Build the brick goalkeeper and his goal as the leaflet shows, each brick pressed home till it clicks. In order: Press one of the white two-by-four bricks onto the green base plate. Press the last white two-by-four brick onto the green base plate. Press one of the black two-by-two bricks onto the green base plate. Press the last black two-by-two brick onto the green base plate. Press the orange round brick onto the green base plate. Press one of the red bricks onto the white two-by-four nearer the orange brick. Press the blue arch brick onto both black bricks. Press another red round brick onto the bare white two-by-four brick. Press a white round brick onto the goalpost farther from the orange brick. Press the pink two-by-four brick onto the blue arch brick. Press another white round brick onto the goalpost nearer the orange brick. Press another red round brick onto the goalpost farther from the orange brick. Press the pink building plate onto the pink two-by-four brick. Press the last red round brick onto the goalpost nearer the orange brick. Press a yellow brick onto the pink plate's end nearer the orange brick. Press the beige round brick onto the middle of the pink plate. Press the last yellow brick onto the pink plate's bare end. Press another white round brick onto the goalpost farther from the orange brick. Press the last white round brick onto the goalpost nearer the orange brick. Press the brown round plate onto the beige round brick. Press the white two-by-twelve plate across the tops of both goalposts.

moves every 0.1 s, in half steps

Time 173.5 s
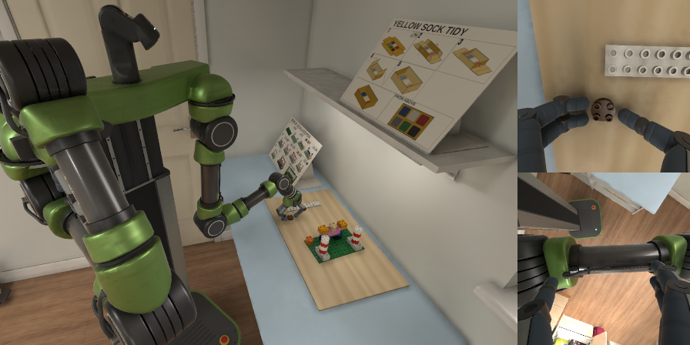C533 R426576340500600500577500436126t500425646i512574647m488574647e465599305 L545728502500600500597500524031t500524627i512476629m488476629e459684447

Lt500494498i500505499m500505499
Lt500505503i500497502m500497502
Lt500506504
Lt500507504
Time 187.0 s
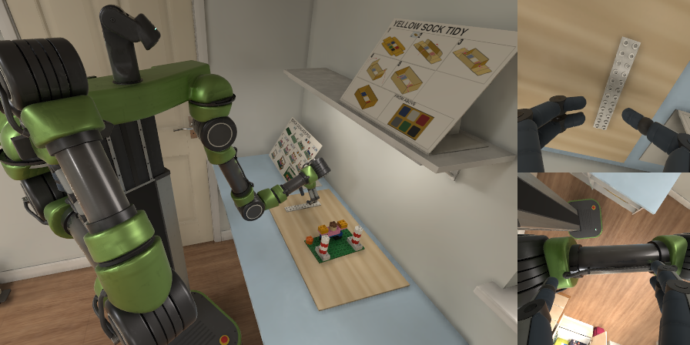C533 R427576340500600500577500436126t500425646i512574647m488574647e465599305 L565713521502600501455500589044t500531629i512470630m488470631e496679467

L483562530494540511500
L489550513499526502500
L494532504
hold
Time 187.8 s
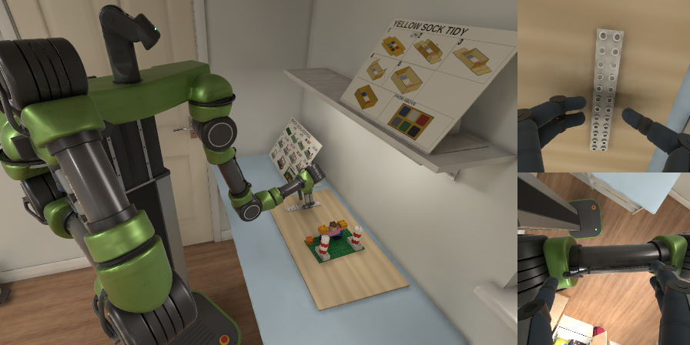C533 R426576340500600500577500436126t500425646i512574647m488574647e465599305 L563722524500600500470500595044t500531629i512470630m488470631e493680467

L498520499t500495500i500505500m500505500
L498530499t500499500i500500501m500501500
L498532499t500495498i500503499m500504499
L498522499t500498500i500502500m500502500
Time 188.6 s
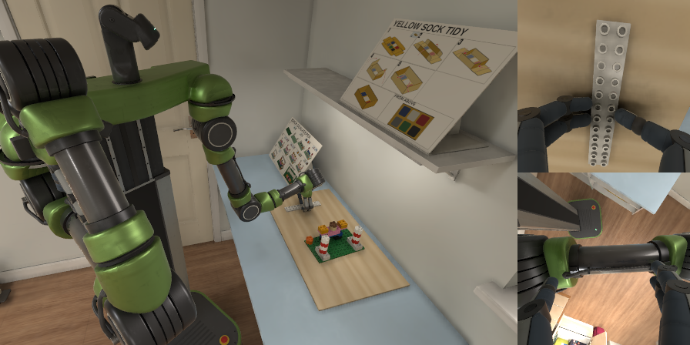C533 R426576340500600500577500436126t500425646i512574647m488574647e465599305 L563728524500600500470500595028t500522627i512477630m488477630e492680467

L498500499t500503503i500499501m500499501
L498498499t500499501i500502500m500502500
L497496501t500498500i500503499m500503499
L497496501
Lt500498499i500503499m500503499
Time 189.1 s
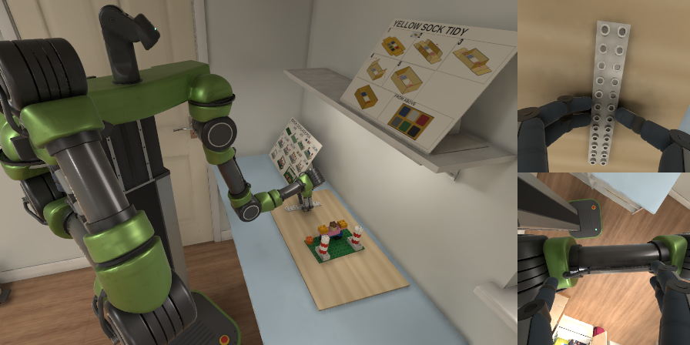C533 R426576340500600500577500436126t500425646i512574647m488574647e465599305 L563727523500600500470500595027t500522628i512478630m488478630e492680467

L498496499
Lt500498500i500502500m500502500
L498496499t500498500
Lt500498500
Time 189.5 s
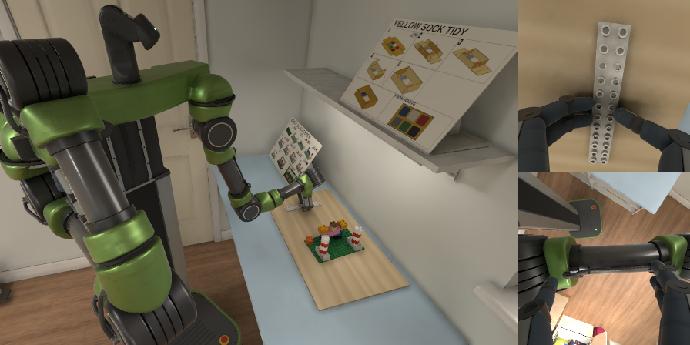C533 R426576340500600500577500436126t500425646i512574647m488574647e465599305 L563727523500600500469500595025t500521628i512480630m488479630e492680467

L498496499t500498499i500502500m500502500
L498496499
L498496499t500498500
L497496501t500498500i500502500m500502500
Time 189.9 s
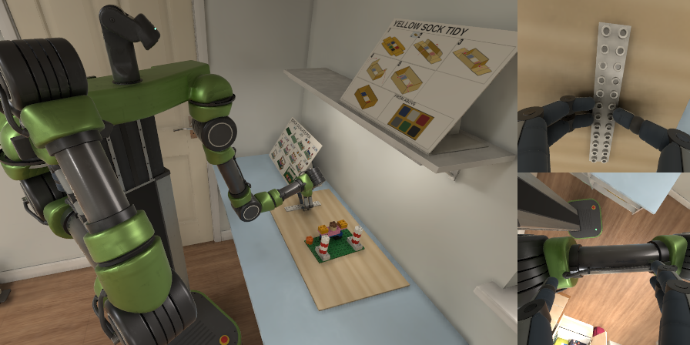C533 R426576340500600500577500436126t500425646i512574647m488574647e465599305 L563727523500600500469500595022t500520628i512481630m488481630e492680467

L497494501t500497499i500503499m500503499
L497494501t500497499
L498492499t500496499i500504499m500504499
L498490499
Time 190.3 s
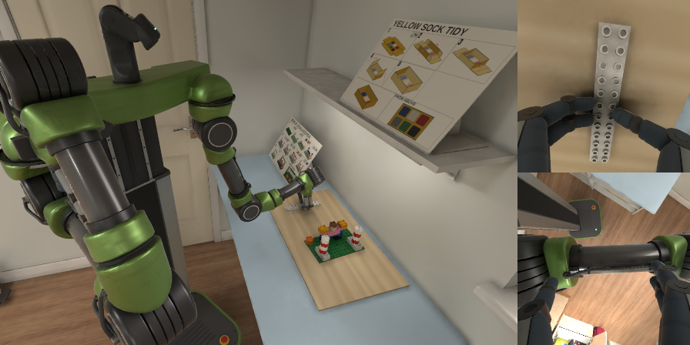C533 R426576340500600500577500436126t500425646i512574647m488574647e465599305 L563726523500600500469500595021t500519628i512481630m488481630e492680467

L498488499t500495498
L498482499
L499462497500496500500i500504498
L501438490501488498500
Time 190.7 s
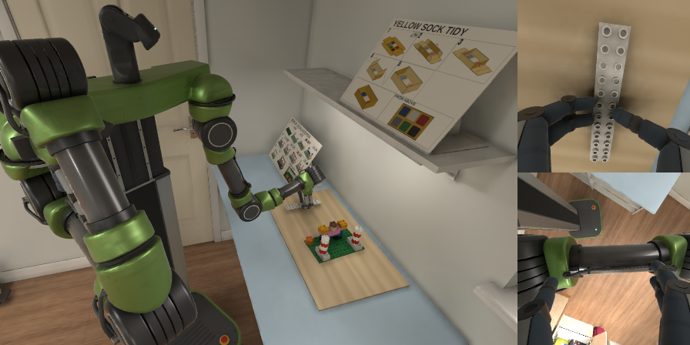C533 R426576340500600500577500436126t500425646i512574647m488574647e465599305 L563723523500600500469500595021t500519629i512481631m488481630e493680467

L509412467508470488500
L517398443517456476500
L523402419524450453500
L524414409529450434500
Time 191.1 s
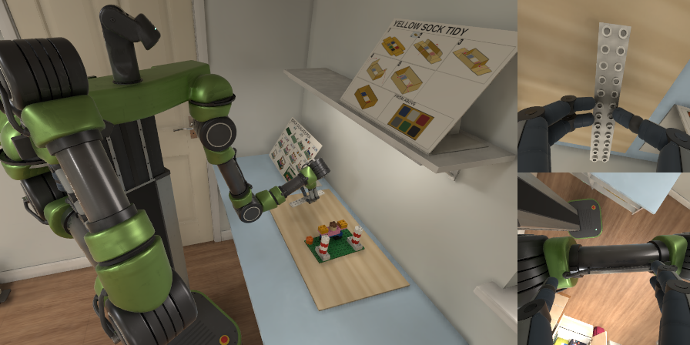C533 R426576340500600500577500436126t500425646i512574647m488574647e465599305 L567707515513599510449498586021t500520629i512481631m488481630e493681464

L523432408519448418500
L521446414503446410500
L519462426480444411500
L517472438461442415500
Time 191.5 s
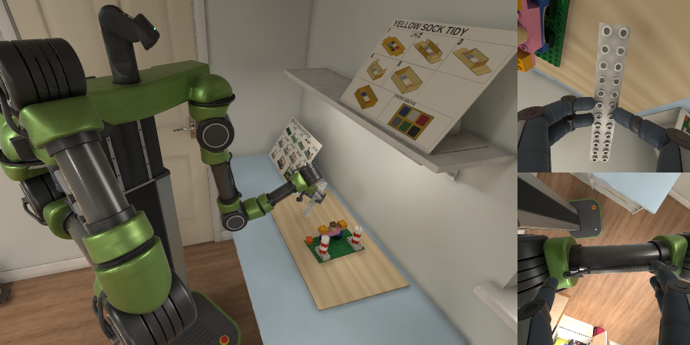C533 R426576340500600500577500436126t500425646i512574647m488574647e465599305 L572697500553581526429526566021t500520629i512481631m488481630e479684456

L515478450446440423500
L513482456435438431500
L511484461424436443500
L510486465419436452500
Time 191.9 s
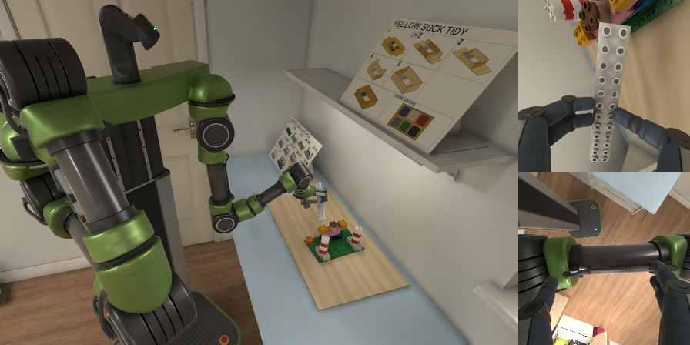C533 R426576340500600500577500436126t500425646i512574647m488574647e465599305 L575693492575561525434572520021t500520629i512481631m488481630e471685454

L509488467414436462500
L511490468409436469500
L513488468406436479500
L513488467405438487500
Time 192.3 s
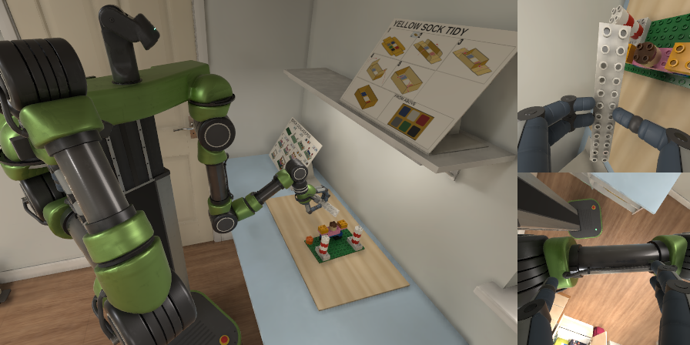C533 R426576340500600500577500436126t500425646i512574647m488574647e465599305 L577691486577559524455578456021t500520629i512481631m488481630e470685455

L514486465403440499500
L515488461404444510500
L519486456406446523500
L522486448409448537500
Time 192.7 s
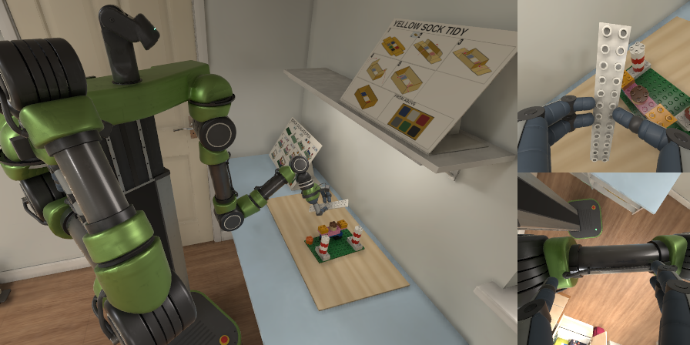C533 R426576340500600500577500436126t500425646i512574647m488574647e465599305 L580689479568572513478536409021t500520629i512481631m488481630e477684458

L528486436419448553500
L535490421431448565500
L541498408455448576500
L543508405477450581500
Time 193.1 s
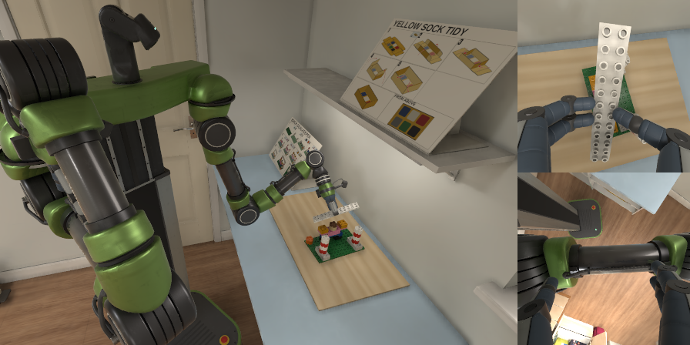C533 R426576340500600500577500436126t500425646i512574647m488574647e465599305 L586688466536593494506492400021t500520629i512481631m488481630e494681462

L536522413493454570500
L526536431503458554500
L513544456505470529500
L505542479502482511500
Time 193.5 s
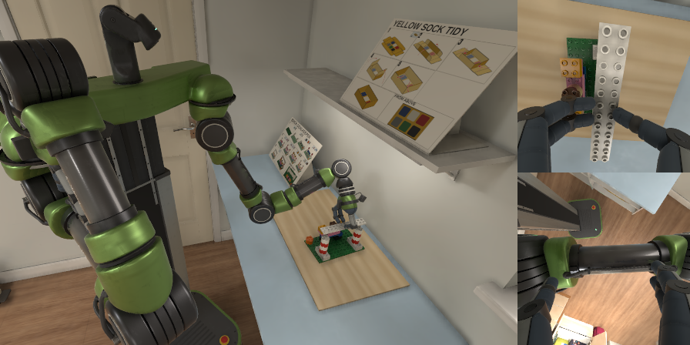C533 R427576340500600500577500436126t500425646i512574647m488574647e465599305 L591694453502600498533497406021t500520629i512481631m488481630e507676459

L500528494
hold
hold
hold
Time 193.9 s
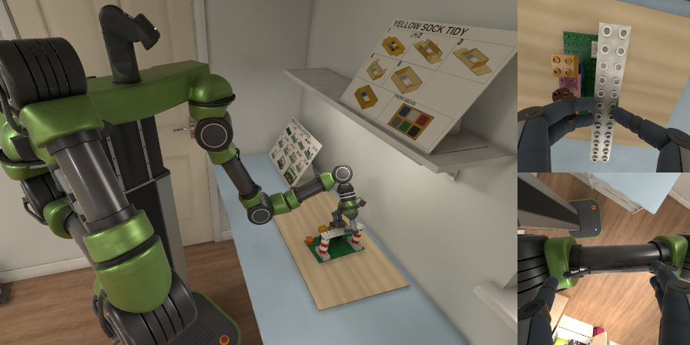C533 R426576340500600500577500436126t500425646i512574647m488574647e465599305 L591698452501600498536498407021t500520629i512481631m488481630e506677459

hold
L496500501496500499500
L495502503494500500500
L495504503494498500500
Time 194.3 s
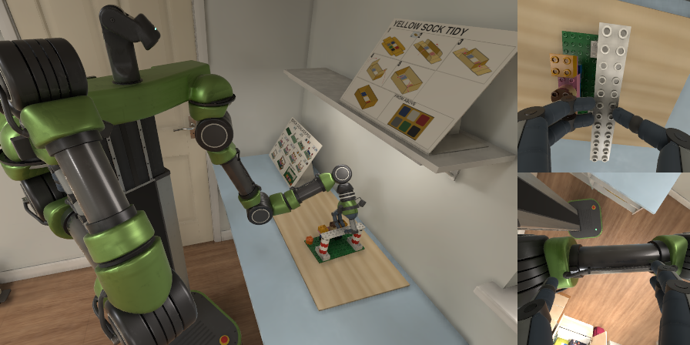C533 R426576340500600500577500436126t500425646i512574647m488574647e465599305 L591699452501600496536496407021t500520629i512481631m488481630e505677459

L497504501
L498504499
L498504499t500494497i500504499
L498504499
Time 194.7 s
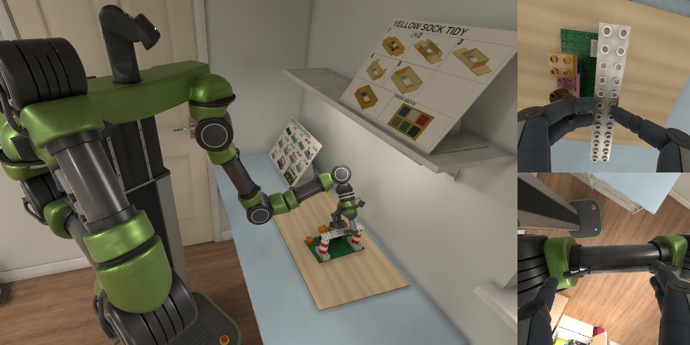C533 R426576340500600500577500436126t500425646i512574647m488574647e465599305 L591700452501600495537495407021t500519629i512481631m488481631e505677459

L497504501
hold
L497502501
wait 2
L497514501502500501500
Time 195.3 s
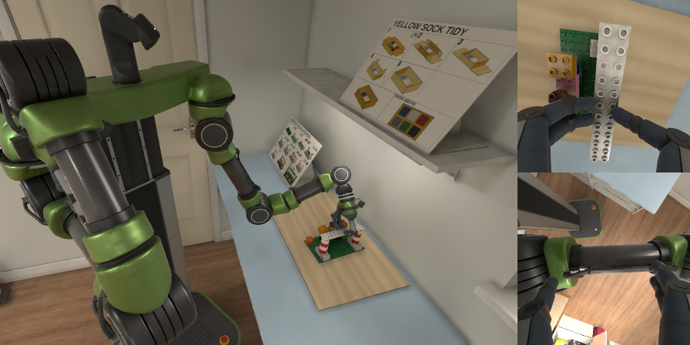C533 R426576340500600500577500436126t500425646i512574647m488574647e465599305 L591700452502600495536495407021t500519629i512481631m488481631e504677459

L498524499
L498532499
L497536501t500497499i500503499m500503499
L497534501501500503500
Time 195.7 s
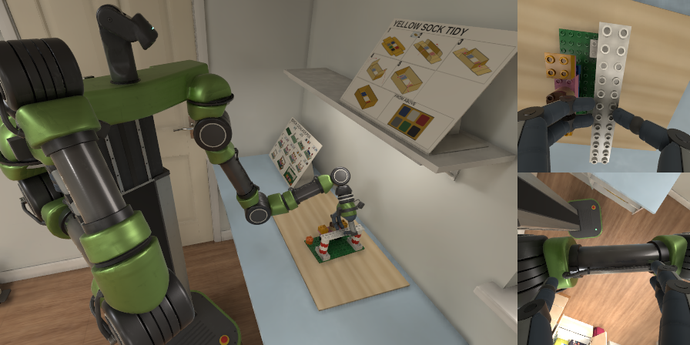C533 R425576340500600500577500436126t500425646i512574647m488574647e465599305 L591701452503600495536495407022t500520627i512481629m488481629e504677459

L497528501
L497514501
L497498501
L497496501
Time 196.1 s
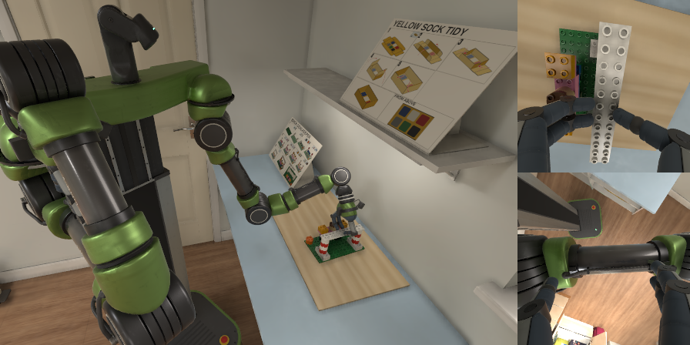C533 R426576340500600500577500436126t500425646i512574647m488574647e465599305 L591701452502600496536495407022t500520627i512481629m488481629e504677459

hold
hold
hold
hold
